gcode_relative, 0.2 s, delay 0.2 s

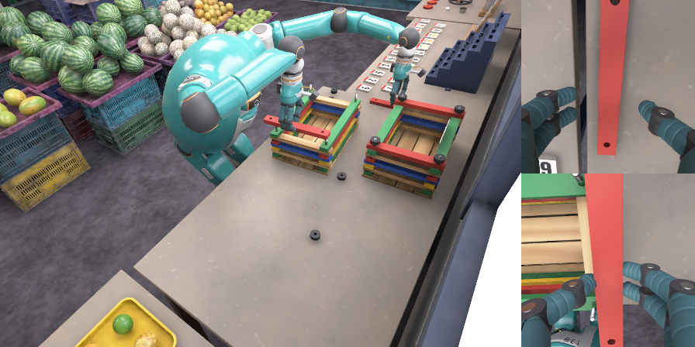R 406 -182 988, 0 -1 -100, -7 -100 1, 22, tips 0 -19 144, 12 20 146, -12 20 146. L 650 296 851, 0 2 -100, -16 -99 -2, 61, tips 0 40 145, 12 -38 147, -12 -39 147. Base. Camera 745 -940 1585, -39 61 -69, 89 45 -10

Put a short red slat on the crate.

T1 G91 G1 X1.2 Y7.3 Z-3.9 A0.0 B0.0 C0.0 S7.2
T2 G91 G1 X0.0 Y0.0 Z0.0 A0.0 B0.0 C0.0 S61.7
